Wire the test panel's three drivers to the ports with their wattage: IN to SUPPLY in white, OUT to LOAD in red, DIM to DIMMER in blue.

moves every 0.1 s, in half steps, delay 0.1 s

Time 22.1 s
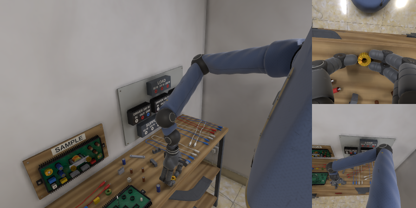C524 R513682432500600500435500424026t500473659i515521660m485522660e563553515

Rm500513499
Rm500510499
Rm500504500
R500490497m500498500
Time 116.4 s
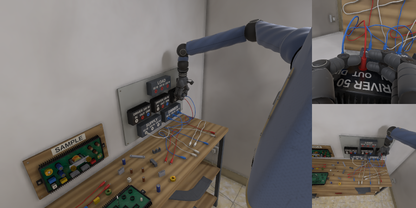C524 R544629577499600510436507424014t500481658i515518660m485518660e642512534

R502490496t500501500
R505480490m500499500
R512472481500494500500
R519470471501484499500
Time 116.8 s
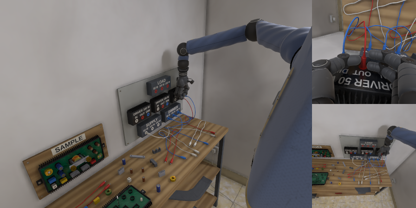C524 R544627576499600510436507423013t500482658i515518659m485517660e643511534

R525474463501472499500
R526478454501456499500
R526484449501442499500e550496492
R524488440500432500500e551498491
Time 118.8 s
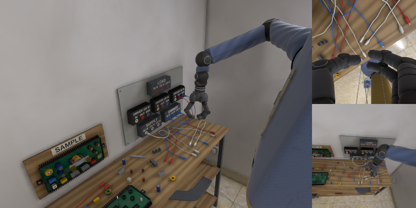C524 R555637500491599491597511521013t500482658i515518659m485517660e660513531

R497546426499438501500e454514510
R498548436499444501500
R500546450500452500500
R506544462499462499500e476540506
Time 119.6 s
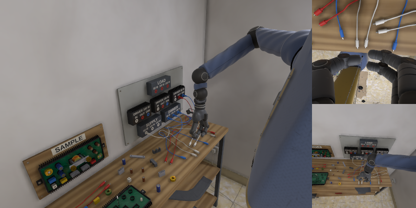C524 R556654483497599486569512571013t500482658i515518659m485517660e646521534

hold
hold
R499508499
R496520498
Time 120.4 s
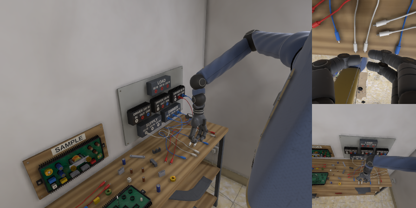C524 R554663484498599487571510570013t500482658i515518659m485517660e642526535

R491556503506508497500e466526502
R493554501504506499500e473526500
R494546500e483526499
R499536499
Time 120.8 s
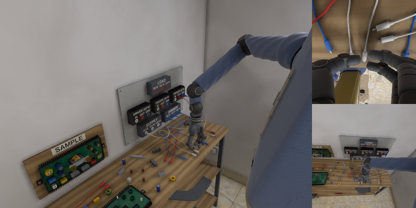C524 R552676485500599490575507566013t500482658i515518659m485517660e634532535

R500526497
R500516497
hold
R500500497t500499501i500499501
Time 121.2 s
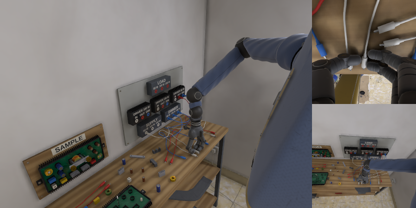C524 R552681485500599490575507566012t500482658i515518659m485517660e632535535

hold
hold
hold
Rt500505500i500495500m500495500
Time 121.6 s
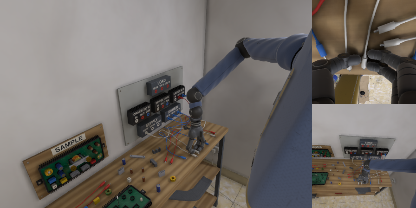C524 R552681485500599490575507566013t500482659i515517660m485517660e632536535

hold
Ri500495500
Rt500499500i500495500m500500501
Ri500494500m500501500
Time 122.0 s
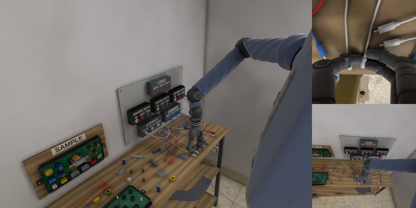C524 R552681485500599490575507566005t500485659i515513661m485513660e632536535

Rt500503498i500497498m500497499
R500492497
R500480497i500499498
R497466500500506500500m500497499
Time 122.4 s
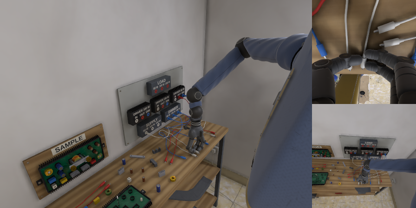C524 R552680485500599490575507566004t500485658i515511660m485513660e632535535

R493452501500514500500t500504498i500498499m500496498
R486444502500528500500
R479440506501544499500t500505498i500497499e510472502
R473442509500560497500e503476500
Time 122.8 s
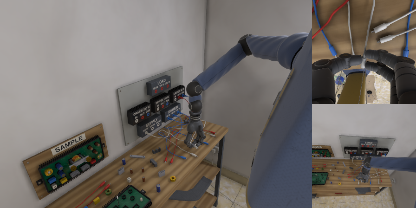C524 R550669486498600490587507549004t500485659i515510660m485513660e635530535

R463444510499570499500t500506497i500496498m500494497e504480502
R461450511499576499500e497486500
R459456511499580499500t500507496i500495497m500493497
R457462513499580499500
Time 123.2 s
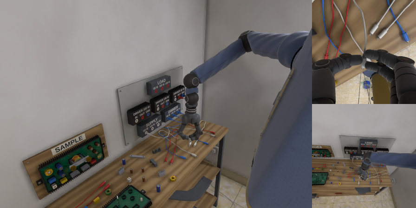C524 R542659489495599491600506503004t500485659i515510660m485513660e635526535

R456470514499580499500
R454474512500582500500t500509495i500494497m500492496
R453478514500582500500
R453482514499582501500
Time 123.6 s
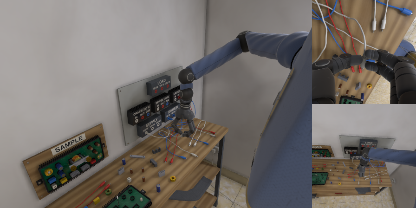C524 R532654492492600495583504445003t500486659i515510660m485513660e631526535

R454486515497580500500t500510494i500493496m500491495
R453490517497580500500
R453494517499582501500t500511493i500492495m500490495e460494498
R451496518500582503500e458492498
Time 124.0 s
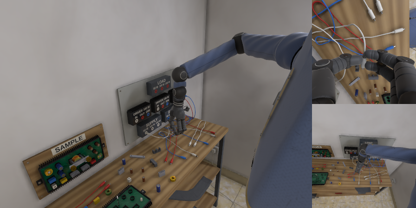C524 R521652497490599499529502404003t500486659i515510660m485513660e622528535

R450498519500580503500e458508496
R450504522499580501500t500512492i500491495m500489494e459516497
R450506525500580503500
R451510526500574503500t500513492i500490495m500488494
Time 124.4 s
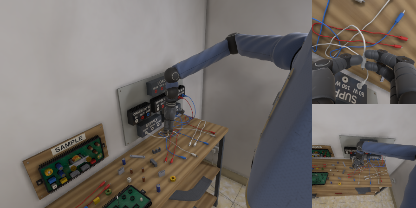C524 R510653503490599504470501405003t500486659i515510660m485513660e612529534

R452512525500566503500
R457514527500552503500t500514491i500490494m500487493
R458514528500532503500e462516491
R466512526501516501500t500516490i500489493m500486493e469506493
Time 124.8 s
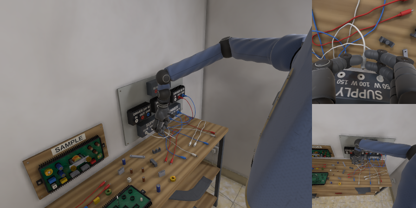C524 R501656509491599507437500422003t500486659i515510660m485513661e605533533

R474508519501506501500
R484504509
Rt500517489i500487492m500485492
hold
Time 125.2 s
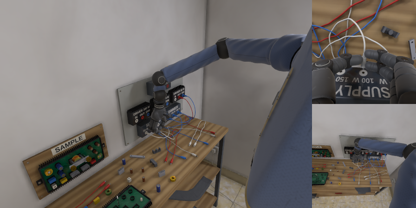C524 R496659513491599507434500425003t500486659i515510660m485513661e600534532

Rt500518488i500486491m500484491
hold
R499496499
R496498501t500519487i500485491m500483490
R494498503
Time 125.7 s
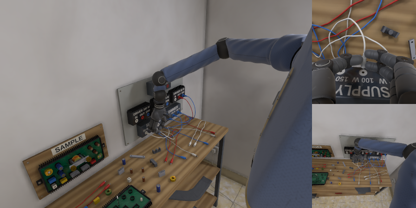C524 R496658513491599508434500425003t500486659i515510660m485513661e600534532

R494498503501498499500
R493498501t500520486i500484490m500481490
R493498501500498500500
R494498503t500521485i500483489m500481489
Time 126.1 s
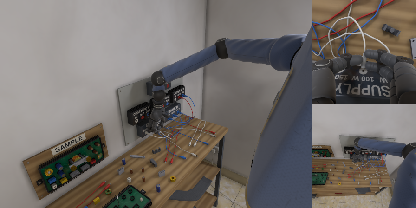C524 R494659514492599508435500424003t500486659i515510661m485513661e598534531

R493496504
R493496504t500522484i500482488m500480488
R493494504
R491494505t500523483m500479487
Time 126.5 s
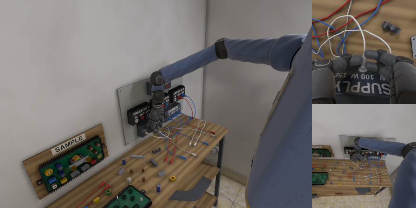C524 R493659515491599507435500424003t500486660i515509661m485513661e598534531

R490492507
R487492509
R485492511
R484490509
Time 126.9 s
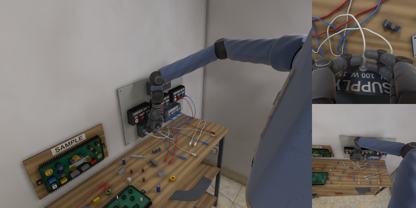C524 R492659516492599507435500424002t500486660i515509661m485513662e597534531

R484492509
R484492512
R481490515
R478492515
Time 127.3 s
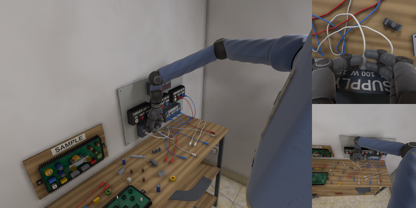C524 R491659517492599507435500424002t500487660i515510661m485513662e596535531

R499500499500500500500
hold
hold
hold
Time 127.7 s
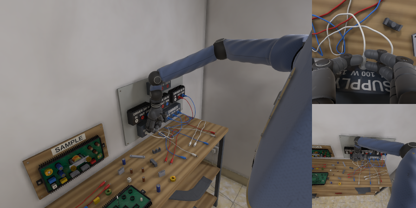C524 R491659517493600507436500424002t500486660i515509661m485513661e595535531

hold
hold
R500496497
hold
hold
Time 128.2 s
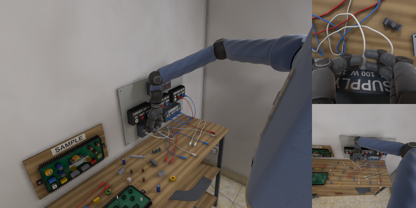C524 R491659517492599507435500424002t500486660i515509661m485513661e596535531

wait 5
Rt500523483
Rt500518487i500486491m500484490
Rt500506494i500497496m500494495
Rt500497498i500506499m500503498
Rt500495499i500508499m500504499
Rt500495500i500508501m500505500
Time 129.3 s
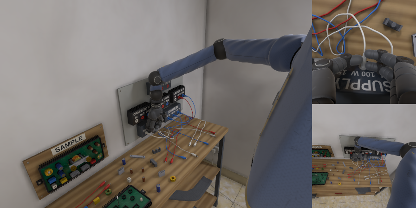C524 R491659517492599507436500424005t500485658i515512659m485514660e596535531

Ri500504501
Rt500499500m500501500
R502496496
R507488493
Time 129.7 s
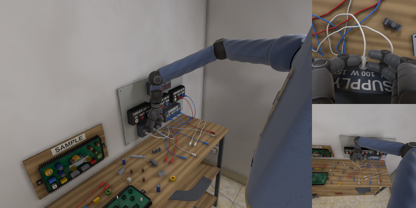C524 R491659517492599507435500424014t500481658i515517660m485518660e596535531

R512478489
R525470480501492499500
R539466472501480499500
R551466467503464497500
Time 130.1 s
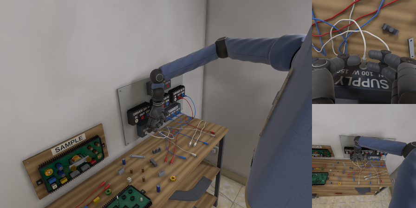C524 R495655514492599507439501421014t500481658i515517660m485517660e599533532

R562468464504452496500
R572474463506440495500e553474511
R582480465506434495500e562478511
R583484469507430496500e572486510
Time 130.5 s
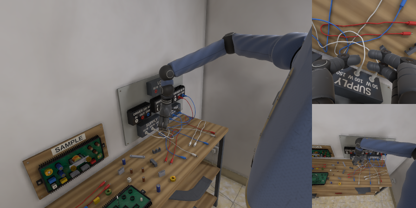C524 R509649507491599508474505404014t500481658i515517660m485517660e610527534

R587490474507428496500e583490507
R589498478507428499500e590498506
R587504482507428499500e598502502
R587512485507428499500
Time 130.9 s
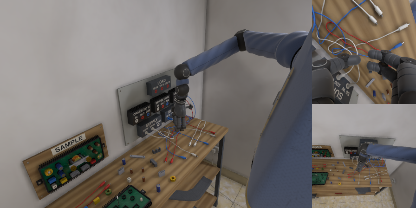C524 R530648502487599508533512406014t500481658i515517660m485517660e632525535

R587520488507430502500
R577524489506436503500
R568530491504442502500
R553532492504454502500e573516487
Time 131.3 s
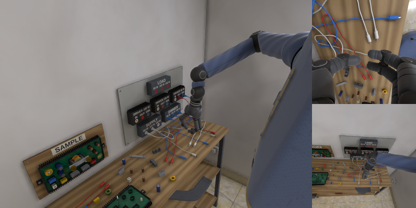C524 R547653499482598505573517434014t500481658i515517660m485517660e654529533

R540532490503464503500e557510488
R525526488501474501500e539514492
R516518491501484501500e530514494
R506508495501492501500
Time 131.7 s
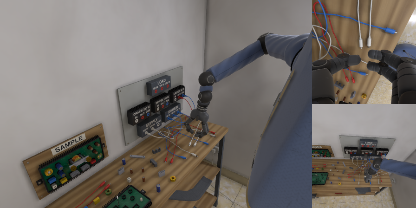C524 R553659498480598503585519450014t500481658i515517660m485517660e662531532

hold
R500496497
hold
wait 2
R503508503
